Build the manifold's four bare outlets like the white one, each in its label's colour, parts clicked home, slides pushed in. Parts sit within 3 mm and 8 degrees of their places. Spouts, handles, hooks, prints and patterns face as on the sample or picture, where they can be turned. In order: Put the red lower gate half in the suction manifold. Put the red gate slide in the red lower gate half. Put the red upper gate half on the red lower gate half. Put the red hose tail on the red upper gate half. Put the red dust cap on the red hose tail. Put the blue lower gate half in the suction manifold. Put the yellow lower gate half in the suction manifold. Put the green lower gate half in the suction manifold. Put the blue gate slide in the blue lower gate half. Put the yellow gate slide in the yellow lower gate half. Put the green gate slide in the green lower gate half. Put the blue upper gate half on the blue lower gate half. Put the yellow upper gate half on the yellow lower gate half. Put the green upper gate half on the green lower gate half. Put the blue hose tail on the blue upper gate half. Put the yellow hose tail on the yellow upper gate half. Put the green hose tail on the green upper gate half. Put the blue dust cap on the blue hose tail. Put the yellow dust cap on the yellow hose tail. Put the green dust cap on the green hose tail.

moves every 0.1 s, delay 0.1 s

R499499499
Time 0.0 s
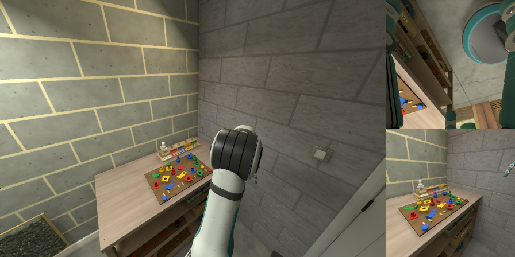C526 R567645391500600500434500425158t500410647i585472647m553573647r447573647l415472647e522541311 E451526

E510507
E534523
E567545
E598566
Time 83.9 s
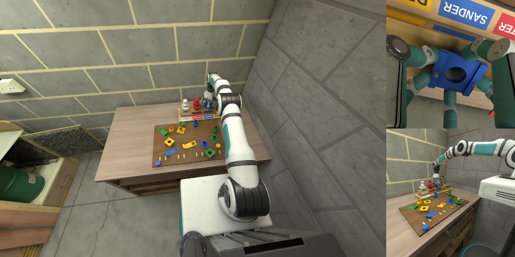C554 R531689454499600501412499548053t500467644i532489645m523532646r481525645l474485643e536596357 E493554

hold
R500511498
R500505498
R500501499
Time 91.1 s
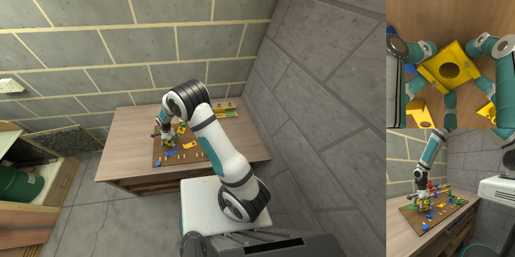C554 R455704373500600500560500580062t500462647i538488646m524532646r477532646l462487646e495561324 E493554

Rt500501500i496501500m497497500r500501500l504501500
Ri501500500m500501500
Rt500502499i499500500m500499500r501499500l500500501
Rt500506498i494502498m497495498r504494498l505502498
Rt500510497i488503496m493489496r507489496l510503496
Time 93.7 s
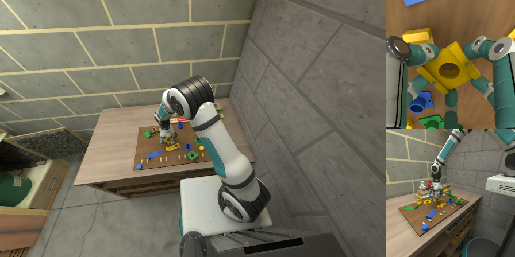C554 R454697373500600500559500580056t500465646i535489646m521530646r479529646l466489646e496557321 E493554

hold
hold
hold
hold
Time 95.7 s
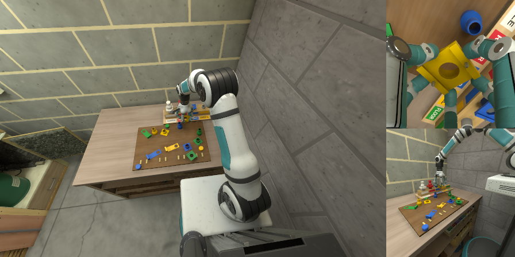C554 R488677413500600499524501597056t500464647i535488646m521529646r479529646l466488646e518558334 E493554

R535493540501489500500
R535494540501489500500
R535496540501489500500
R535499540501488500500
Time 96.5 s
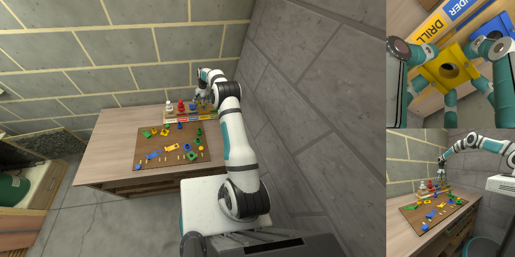C554 R517676447499600499490501599056t500464647i535488646m521529646r479529646l466488646e530585352 E493554

R508510508501497500500i485502495m498490497r502490497l514501495
R503505502
R501501500501500500500
R501499499
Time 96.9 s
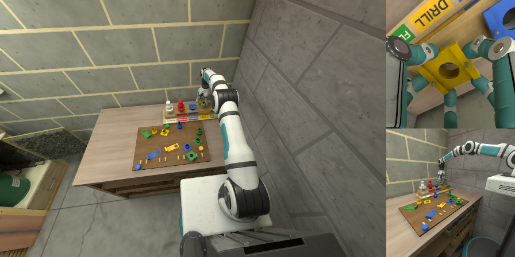C554 R520680451500600500486500599056t500464647i535488646m521529646r479529646l466488646e531590354 E493554

hold
hold
R501501499
R501504499499500500500
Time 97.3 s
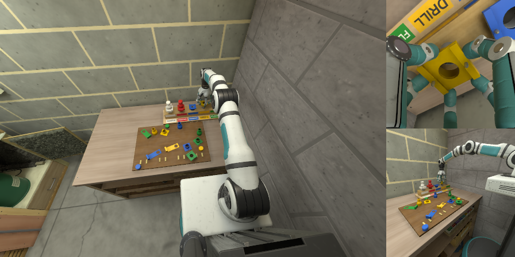C554 R520680451500600500486500599056t500464647i535488646m521529646r479529646l466488646e531589354 E493554

R501509498
R501512499
R501512499
R501509499
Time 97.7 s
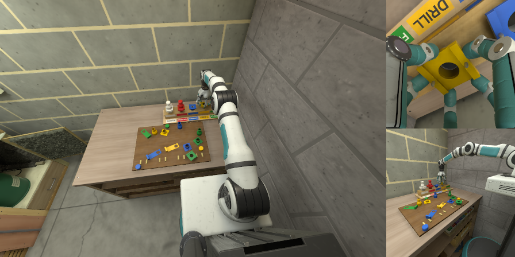C554 R521685451500600499486501599056t500464647i535488646m521529646r479529646l466488646e531593355 E493554

R501504498
Rm499490497r503492497
hold
hold
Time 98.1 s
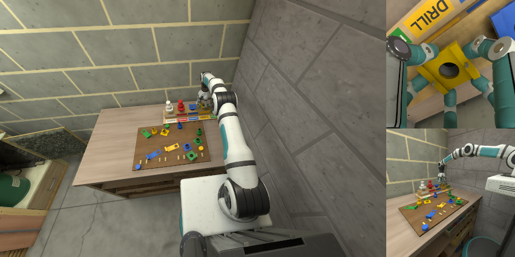C554 R521687451500600499486501599056t500464647i535488646m521529646r479529646l466488646e531594355 E493554

R501501499t500523490i473506487m490478490r511480490l526506488
R501502499t500534481i458511473m480466477r521467477l540511474
R500502499t500540475i451513464m475460468r525461469l547514465
R501502499t500541474i452513464r523462471l547513466
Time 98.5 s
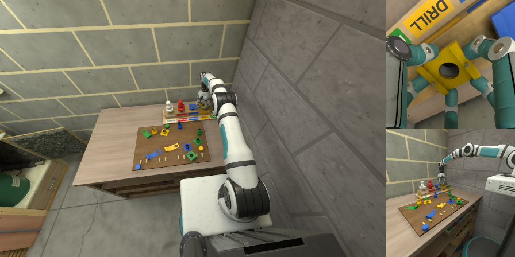C554 R520688451500600499486501599050t500464646i534488645m517527644r484527644l467489645e531595355 E493554

R501505499t500540475m480462471r518463473
R501508499t500539476i452513464m483462472r515463474l547512466
R501511498
R501514498m483462473r514462475
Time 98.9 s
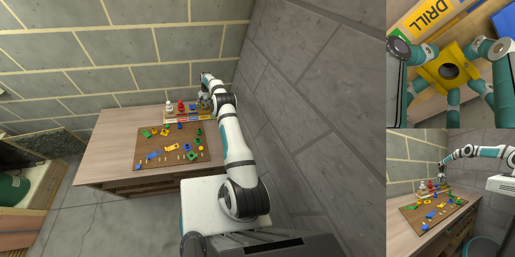C554 R520688452500600499486501599049t500464646i534489645m516527644r486527644l467489645e531596356 E493554

R501516498i454515466m476463468r522463469l545515467
R501517498
R501518498
Ri454514467m482462470l545513468
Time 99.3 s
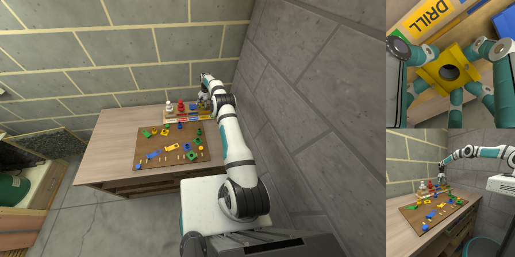C554 R520689453500600499486501599047t500466645i533491644m510528643r490528643l467491644e531597357 E493554

hold
hold
R501510500
R501505500
R501501500
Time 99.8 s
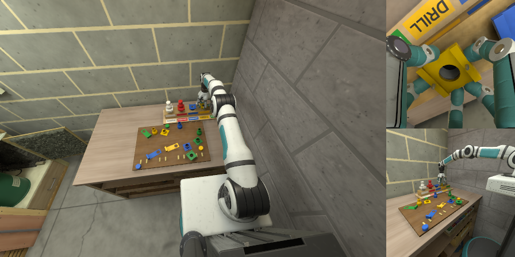C554 R520689452500600498486502599047t500466645i534491644m510529643r491529643l467491644e531597356 E493554

R501497500
hold
R501497500
hold
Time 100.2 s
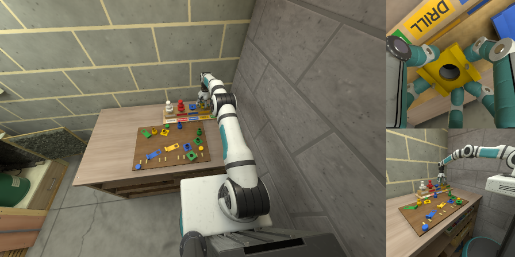C554 R521688451500600498486502599047t500466645i534491644m510529643r491529643l467491644e531596355 E493554

hold
Rt500521491i473508487m489479488r510479488l526507488
Rt500501500i499500500m500499500r500499500l501500500
Rt500499500i500500501m501500500r499500500l500500501
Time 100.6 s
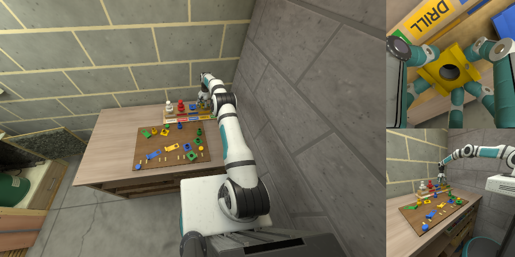C554 R521688451500600498486502599048t500466645i534491645m509529643r492529643l467491645e531595355 E493554

Ri500501500m501500500r499500500l500500499
Rt500500499i499501499l500501499
Ri499501499m501500500r499500500l500501499
Rt500497499i503499499m504503500r496503500l497499500
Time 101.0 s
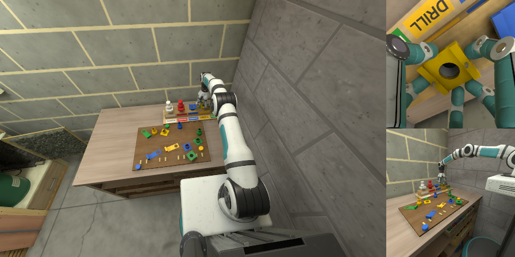C554 R521688451500600499486501599052t500462646i536490645m511530644r490531643l464490645e531595355 E493554

Rt500492500i508497500m512507502r488507502l492496501
Rt500490501i510496501m513506503r487506503l491496502
Rt500494501i505497501m511504502r488504502l494497501
Rt500499501m506502501l498499501
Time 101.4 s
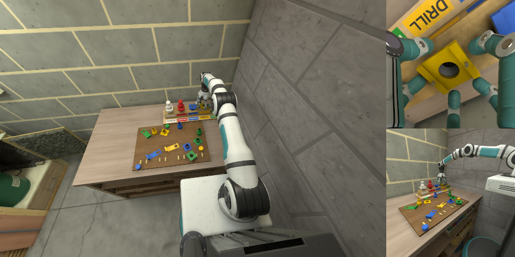C554 R521688451500600499486501599072t500453646i545486646m523536646r478536646l456487646e531595355 E493554

R500499498m503501500r496501500
Rm502501500r498501500
Rr498501501
R501495499r499500501
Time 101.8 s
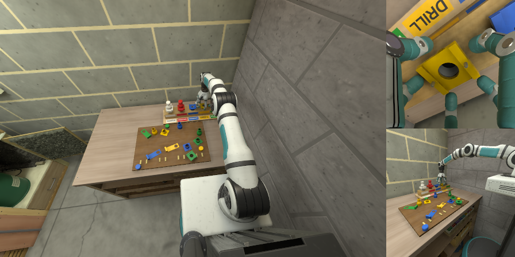C554 R520688451500600499486501599075t500454647i544486646m526537646r474537646l456486647e531594355 E493554

R501488499
R500479493500501500500
R498472482500504500500l500499500
R495473471500508500500
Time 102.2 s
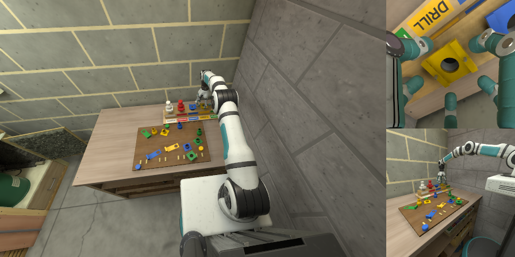C554 R520680448500600499489501599075t500454647i544486646m527537646r473537647l456486647e531585352 E493554

R492484461500511500500
R490493455500513500500
R490496451499514500500
R490498448499514500500
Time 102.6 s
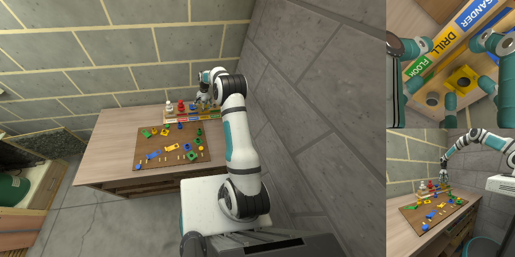C554 R515676429500600499508501600075t500454647i544486646m527537646r473537647l456486647e529564341 E493554

R490501447500514500500
R490503446500515500500
R489504447499515500500
R489504448499514500500
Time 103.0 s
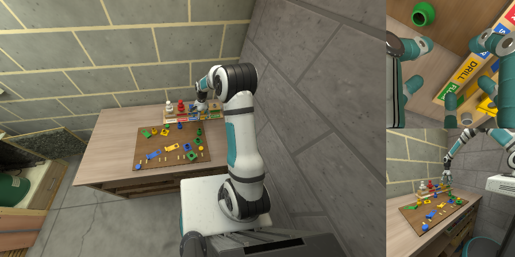C554 R510677406500600500530500595075t500454647i544486646m527537646r473537647l456486647e527550329 E493554

R489505448500514500500
R490506448500515500500
R490506448499514501500
R490507448499514501500
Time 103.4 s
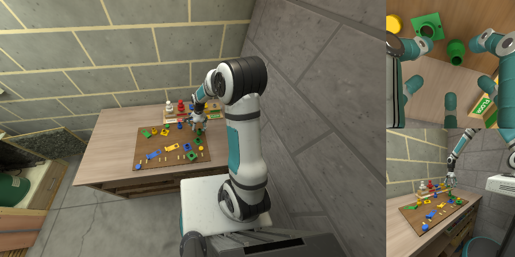C554 R505680384500600500550500586075t500454647i544486646m527537646r473537647l456486647e525541318 E493554

R490508448500515500500
R490509448500514500500
R490511449500514500500
R490512451500514500500
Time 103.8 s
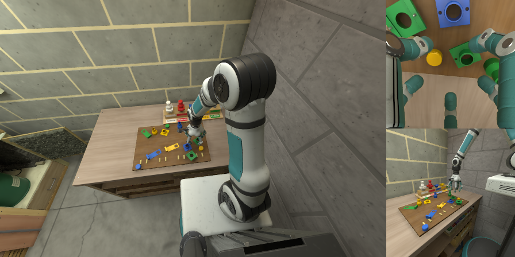C554 R500684361501600501568499573075t500454647i544486646m527537646r473537647l456486647e523537309 E493554

R491512457500512501500
R494511466499510501500
R497510477499507500500
R499508487500503500500
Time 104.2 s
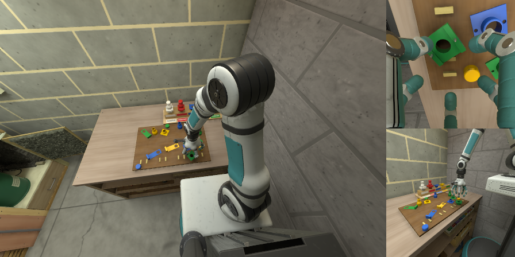C554 R497690346500600500579499562075t500454647i544486646m527537646r473537647l456486647e519536306 E493554

R500504495
hold
hold
R501506500
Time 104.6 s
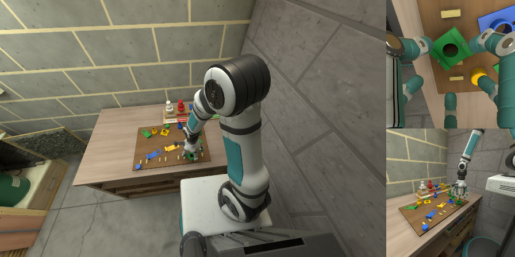C554 R496691345500600500579499561075t500454647i544486646m527537646r473537647l456486647e519536307 E493554

R500514500500499500500
R500517500
R500516500500499501500
R501515500500499501500
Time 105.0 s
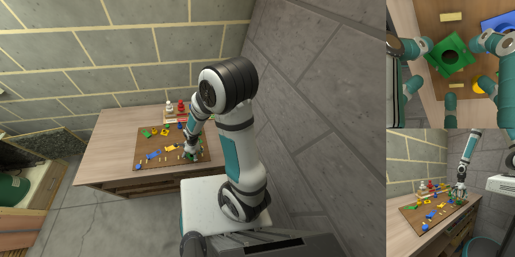C554 R496698345500600500578500562075t500454647i544486646m527537646r473537647l456486647e515540313 E493554

R501515500
R501513499
R501510499
R501505499
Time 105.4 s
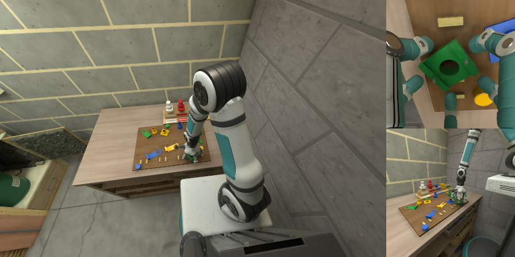C554 R496704345500600500578500562075t500454647i544486646m527537646r473537647l456486647e513545317 E493554

hold
hold
Rt500502500i499500500m500499500r501498500l502501500
Rt500505500i496501500m498496500r503496500l505502500
Rt500505500r503496500
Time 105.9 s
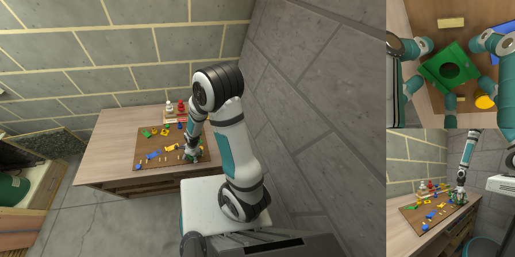C554 R496704345500600500578500562072t500457647i543486646m526536646r474536647l458486647e512545318 E493554

Rt500505500i496501500m498497500r503496500l505502500
Rt500505500i496501501m497497501r503496500l505502500
Rt500505500m497497501r503496500l505502500
Rt500505500i496501500m497496500r503496500l505501500
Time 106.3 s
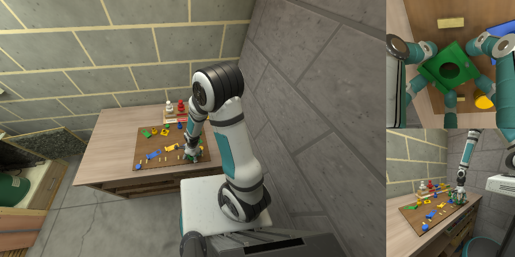C554 R496704345500600500578500562061t500463647i539487647m523532647r477531647l464489647e512545318 E493554

Rt500501500i495502500m497495500r500499500l505501500
Ri495502500m499499500l501500500
Rt500504499i497501499m498496499r503496499l504501499
Rt500509498i492502497m495492497r507491497l509503497
Rt500512496i487504495m492488494r510487494l515505494
R501498499i486504495m492488495r508487494
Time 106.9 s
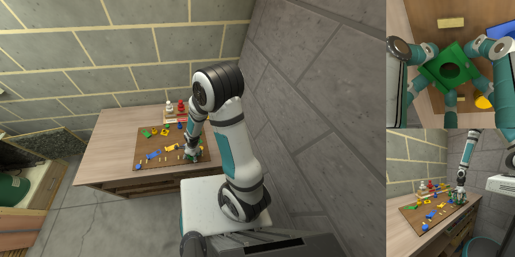C554 R496704345500600500578500562057t500464647i536488647m521530647r479530647l466489647e512545318 E493554

R501492499r507487495
R502484501500499500500r505488496l514503495
R506477511500496500500
R512474523500493500500
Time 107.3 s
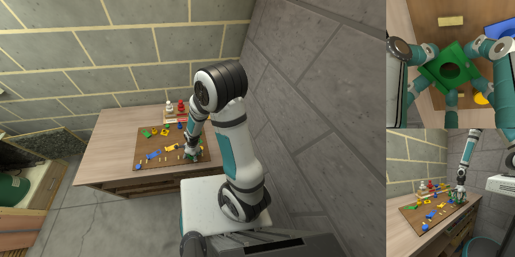C554 R497700346500600500577500564055t500464647i536488646m520529646r480529646l467490646e516541314 E493554

R517476535500491500500
R519480542500489500500
R520483545500488500500
R521486545500487499500m495489496r505488496
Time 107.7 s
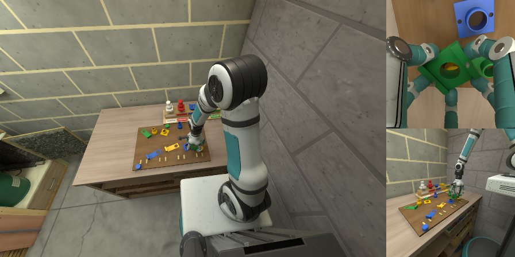C554 R503690362499600500567500575055t500464647i536489646m520529646r480529646l467490646e524540315 E493554

R521488545500487499500
R521489546501488500500
R522489546501488500500
R522490546500488500500
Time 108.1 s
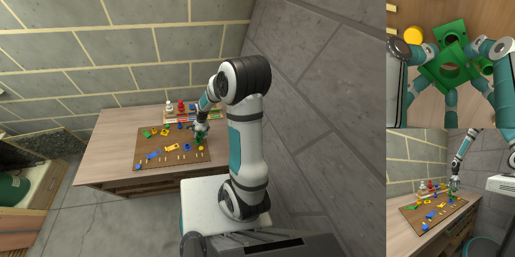C554 R513685383500600500551500586055t500464647i536489646m520529646r480529646l467490646e529543322 E493554

R521491546500488500500
R521492546501487500500
R522492546501487500500i486503495m495489496r504487496l514503495
R522493546501488500500
